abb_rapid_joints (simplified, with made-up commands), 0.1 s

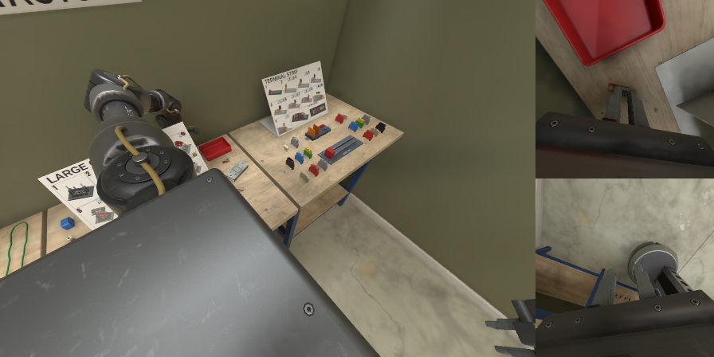R joints 110 37 -124 119 -63 4 -138, 460 -270 152, 0 0 -100, -81 -59 0, 30. L joints 84 93 -128 59 -49 24 -156, 200 810 23, 5 -4 -100, -64 -77 0, 12. Torso joints 822. Base. Head 51 51. Camera 98 59 652, 39 48 -78, 78 -63 0
T_ROB_R: MoveAbsJ [109.7,36.7,-123.9,118.8,-63.4,3.8,-138.0], v10, fine, tool0;
T_ROB_R: g_MoveTo 30.2;
T_ROB_L: MoveAbsJ [84.2,92.7,-127.6,59.0,-49.5,24.3,-155.7], v10, fine, tool0;
T_ROB_L: g_MoveTo 12.1;
Set_torso [822.4];
Set_base [0.0,0.0,0.0];
Set_head [51.0,51.4];

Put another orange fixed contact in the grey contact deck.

T_ROB_R: MoveAbsJ [109.7,36.8,-123.9,118.9,-63.4,3.8,-138.0], v10, fine, tool0;
T_ROB_L: MoveAbsJ [86.1,94.9,-121.5,59.5,-57.3,20.9,-160.1], v300, fine, tool0;
T_ROB_L: g_MoveTo 9.1;
Set_base [0.1,0.0,0.0];
